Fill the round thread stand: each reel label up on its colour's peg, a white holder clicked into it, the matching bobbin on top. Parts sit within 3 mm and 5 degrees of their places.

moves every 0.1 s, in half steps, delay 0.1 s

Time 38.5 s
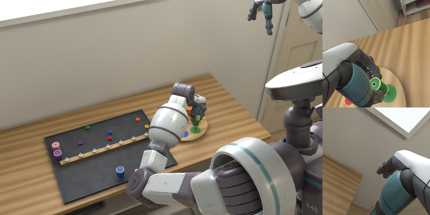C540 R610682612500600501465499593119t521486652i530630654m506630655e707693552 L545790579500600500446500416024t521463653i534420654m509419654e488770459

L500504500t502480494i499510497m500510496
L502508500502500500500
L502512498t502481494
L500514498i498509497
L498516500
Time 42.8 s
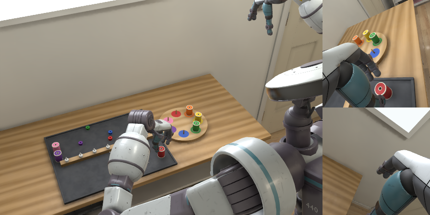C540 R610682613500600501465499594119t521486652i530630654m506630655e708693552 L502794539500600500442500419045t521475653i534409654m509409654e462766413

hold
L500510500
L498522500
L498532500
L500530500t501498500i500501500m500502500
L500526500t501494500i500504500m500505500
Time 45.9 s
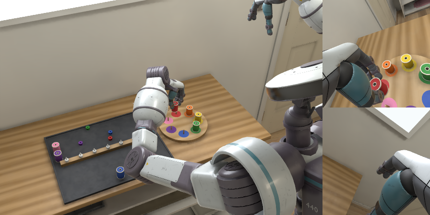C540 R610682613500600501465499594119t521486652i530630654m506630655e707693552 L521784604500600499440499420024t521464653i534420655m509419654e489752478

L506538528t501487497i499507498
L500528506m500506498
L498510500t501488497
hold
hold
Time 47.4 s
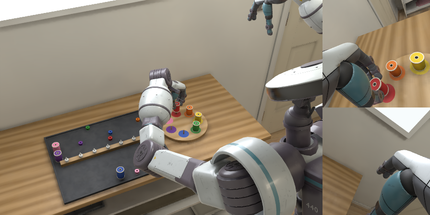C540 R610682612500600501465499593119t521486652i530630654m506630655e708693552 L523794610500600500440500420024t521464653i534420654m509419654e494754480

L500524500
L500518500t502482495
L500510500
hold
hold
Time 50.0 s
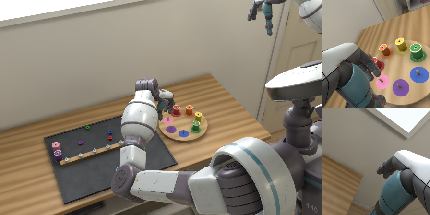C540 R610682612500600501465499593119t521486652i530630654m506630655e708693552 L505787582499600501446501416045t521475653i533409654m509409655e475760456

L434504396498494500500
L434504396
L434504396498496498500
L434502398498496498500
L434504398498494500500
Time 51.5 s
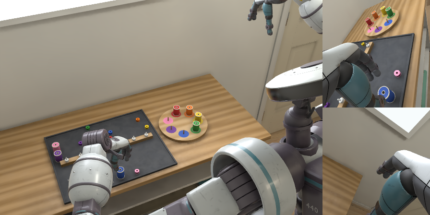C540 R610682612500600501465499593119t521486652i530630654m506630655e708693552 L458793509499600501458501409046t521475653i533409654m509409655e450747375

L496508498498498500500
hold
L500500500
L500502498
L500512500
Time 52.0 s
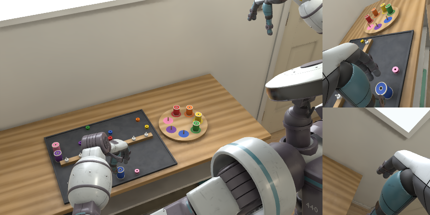C540 R610682612500600501465499593119t521486652i530630654m506630655e707693552 L457794508499600500459500409046t521475653i533409654m509409655e450747374

L502524500
L502532500
L500534500t501498500i500501500m500502500
L500528500t501495500i500505500m500505500
L500518500t500492500i500508500m500509500
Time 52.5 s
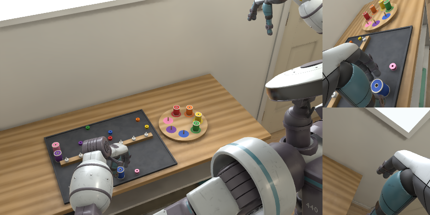C540 R610682612500600501465499593119t521486652i530630654m506630655e707693552 L458801509500600500459500409042t521473653i533410654m509411655e452750374

L500508500t500490500i500510500m500505500
Lt500497500i500505500m500505500
Lt500498500i500504500m500504500
Lt501495499i500503499m500504499
Lt502478494i499510497m499510496
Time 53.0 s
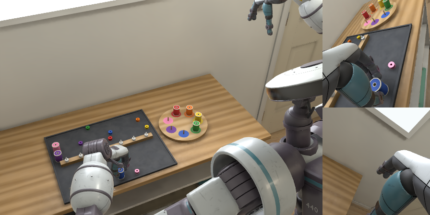C540 R610682612500600501465499593119t521486652i530630654m506630655e707693552 L458802509499600500459500409027t521466653i534419655m509419655e452750374

Lt503471490i498513496m499512494
L500496500t502475491i498512496m499511495
L500478500500502500500t502476492i498513496m499512495
L502454502500504500500t502477493m500512496
L512430512500506500500t502478493
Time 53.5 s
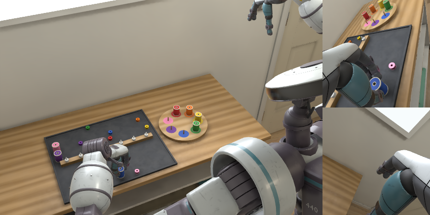C540 R610682612500600501465499593119t521486652i530630654m506630655e707693552 L458798509499600500457500410023t522463652i533420654m508419654e451749374

L526420524500506500500m500511496
L550432544500506500500t501479494i499512497
L570456562500506498500t501480494i499511497m499510496
L582482574500506498500
L584492578500506500500t501482495i498509498m500509497
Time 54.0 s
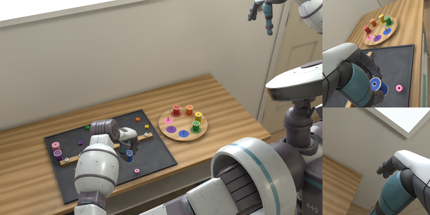C540 R610682612500600501465499594119t521486652i530630654m506630655e707693552 L471784520500600500453500412024t521464652i534420654m509419654e451752389

L586498578500506500500t501483495
L588498578500506500500
L588498578500506500500t501484496
L586498578502506500500m499508497
L586498578502506500500t501485496i499509497
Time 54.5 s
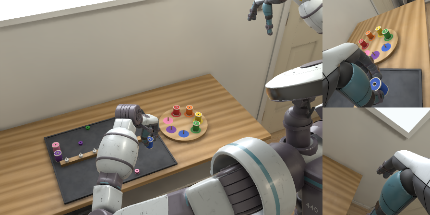C540 R610682612500600501465499594119t521486652i530630654m506630655e707693552 L493783540500600500448500415024t521464653i534420655m509419654e457761414

L586500576500506500500t501482495m499509497
L586498576500506500500t502480495i498510497
L586498576502506500500t502478493i498511497m500511496
L586500576502506500500
L586502576502506500500
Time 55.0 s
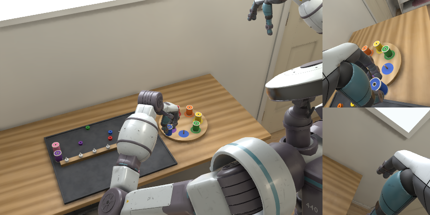C540 R610682612500600501465499594119t521486652i530630654m506630655e707693552 L515783560500600500443499418024t521464653i534420654m509420654e468765438

L580510570502506500500t502479494m500510496
L568522560502506500500
L544532540502506500500t501480494i498511497
L520536518t501481495
L504524504502502500500i498510497m499509497
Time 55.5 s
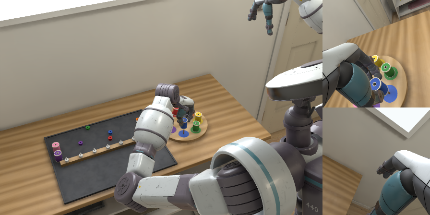C540 R610682613500600501465499594119t521486652i530630654m506630655e707693552 L530789573499600500439500421024t521464653i534420654m509420654e478767451

Lt501487497i499507498m500506498
Lt501488497
hold
L500502500i499506498
L500504500
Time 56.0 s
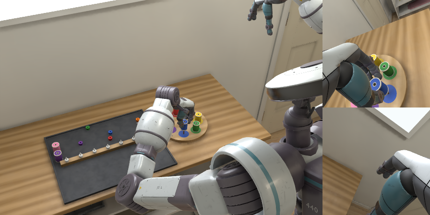C540 R610682612500600501465499593119t521486652i530630654m506630655e708693552 L530790573500600501439500421025t521465653i534420654m509419654e478767451

L502508500
L502512498
L502514500
L500518500498500500500
L500522500
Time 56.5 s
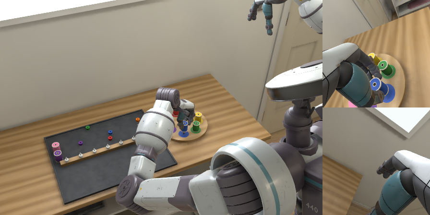C540 R610682612500600501465499593119t521486652i530630654m506630655e707693552 L530793573500600500439500421025t521465653i534420654m509419654e479768450

L500526500t501486496i499507498
L500526500
L500520500
L500514500i499508498
L500508500t501485496m499507497
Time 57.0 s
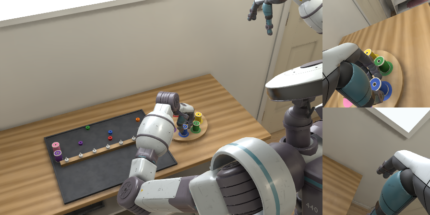C540 R610682612500600501465499593119t521486652i530630654m506630655e707693552 L530799573500600499439499421024t521464653i534420654m509419654e480770449

Lt501484496
Lt501483495i498508498m499508497
Lt502480494i498510497m500509497
Lt501484496i499508498m500507498
Lt500495499i500503499m500503499
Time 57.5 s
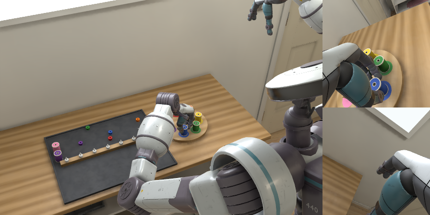C540 R610682612500600501465499593119t521486652i530630654m506630655e707693552 L530799573500600500439500421024t521464653i534420654m509419654e480770449

Lt500501500i501500500m500499500
Li500499500
Lt500501500i500499500m500499500
Li500498500m500499500
L500500500t500503500i500497500m500497500
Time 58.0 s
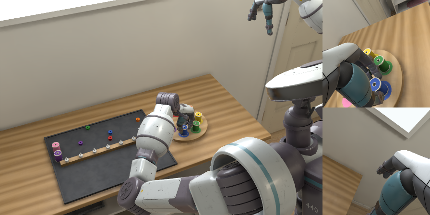C540 R610682612500600501465499593119t521486652i530630654m506630655e708693552 L530799573500600500439499421028t521467653i534418654m509418654e480770449

Lt500504500i500496500m500496500
hold
hold
L500496500i499499500
L500478500500498500500
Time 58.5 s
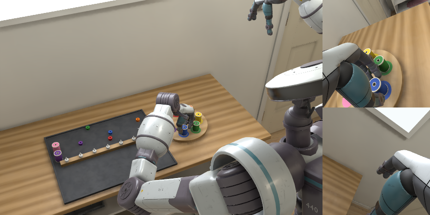C540 R610682612500600501465499593119t521486652i530630654m506630655e707693552 L530799572500600500439499421036t521470653i534414654m509414654e480770449

L494456500500496500500
L470442496500494500500
L440444488500492500500t501502500i500498500m500498500
L410462482500492500500t500505500i500495500m500495500
L392484480500492500500
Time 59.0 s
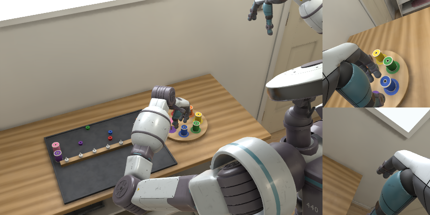C540 R610682612499600501465499593119t521486652i530630654m506630655e708693552 L520787571499600500443500418040t521472653i533412654m509412654e474765447

L382500480500492500500
L382502480500494500500
L384500478500494500500
L386502478500492500500
L386502478500492500500
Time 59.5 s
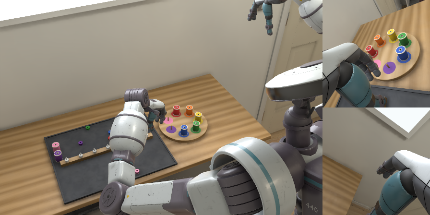C540 R610682612500600501465499593119t521486652i530630654m506630655e708693552 L490787565500600500449500414046t521475653i533409654m509409654e464761436

L384502480500492500500
L382500480500492500500
L384502480500494500500
L386502478500494502500e474472478
L386502478500492502500
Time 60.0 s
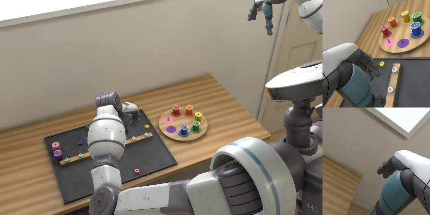C540 R610682612500600501465499593119t521486652i530630654m506630655e708693552 L460788560500600500454500411046t521475653i533409654m509409654e458756429

L384500478500492502500
L386504478500492500500
L384502480500492500500
L384500480500492502500
L386500480500494502500
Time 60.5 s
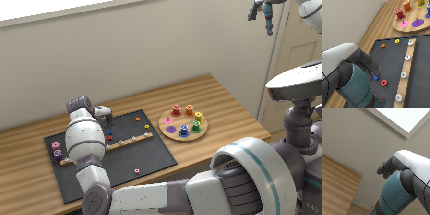C540 R610682612500600501465499593119t521486652i530630654m506630655e708693552 L431788555500600501460501408046t521475653i533409654m509409654e454750428

L386502478498494502500
L384502478500492502500
L386502480500492502500
L386502480500492502500
L386500480500492502500
